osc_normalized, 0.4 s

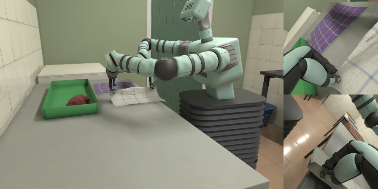R 392 -32 55, -3 18 -98, -17 97 18, 0, tips 13 25 104, 18 36 104, 4 37 105. L 613 4 55, 0 0 -100, -17 98 0, 0, tips 12 -28 105, 16 -39 104, 2 -40 105. Base. Camera 631 1102 346, -15 -95 -28, -99 16 0

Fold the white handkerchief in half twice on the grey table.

[0.056, -0.325, -0.175, 0.114, 0.022, 0.001, 1.00, 0.000, 0.000, 0.000, 0.000, 0.000, 0.000, 0.000, 0.000, 0.000, 0.056, -0.334, -0.174, 0.000, 0.000, 0.000, 1.00, 0.000, 0.000, 0.000, 0.000, 0.000, 0.000, 0.000, 0.000, 0.000, 0.000, 0.000, 0.000]
